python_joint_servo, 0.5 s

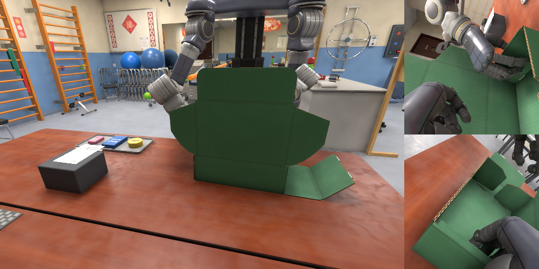R joints 33 36 -51 75 62 -87 -72, 476 -105 756, 0 0 -100, -1 100 0, 8, tips 17 35 122, 26 58 125, 5 58 124, -12 57 121, -27 58 110. L joints 31 -3 -35 113 38 -58 -79, 477 66 849, 63 -6 -77, -31 89 -32, 14, tips 17 -26 107, 17 -67 108, 7 -43 75, -10 -40 66, -21 -39 59. Torso joints 536. Base. Camera 1011 24 1052, -90 -22 -38, -24 97 -2
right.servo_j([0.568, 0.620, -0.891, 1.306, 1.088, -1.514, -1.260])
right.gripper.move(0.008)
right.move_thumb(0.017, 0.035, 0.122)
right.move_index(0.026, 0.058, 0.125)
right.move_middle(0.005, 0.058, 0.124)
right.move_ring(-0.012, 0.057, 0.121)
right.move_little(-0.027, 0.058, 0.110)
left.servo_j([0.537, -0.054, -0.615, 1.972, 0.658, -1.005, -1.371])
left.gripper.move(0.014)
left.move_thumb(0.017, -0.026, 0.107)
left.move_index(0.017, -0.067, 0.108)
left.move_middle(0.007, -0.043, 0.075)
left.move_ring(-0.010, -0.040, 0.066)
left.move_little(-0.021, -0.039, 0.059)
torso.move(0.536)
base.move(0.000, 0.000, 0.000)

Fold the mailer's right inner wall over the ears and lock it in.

right.servo_j([0.566, 0.619, -0.891, 1.296, 1.091, -1.513, -1.269])
right.gripper.move(0.000)
right.move_thumb(0.018, 0.064, 0.108)
right.move_index(0.019, 0.038, 0.115)
right.move_middle(0.005, 0.050, 0.120)
right.move_ring(-0.011, 0.052, 0.119)
left.servo_j([0.461, -0.045, -0.720, 2.038, 0.395, -1.019, -0.741])
left.move_middle(0.006, -0.043, 0.075)
left.move_ring(-0.010, -0.040, 0.065)
left.move_little(-0.022, -0.040, 0.059)
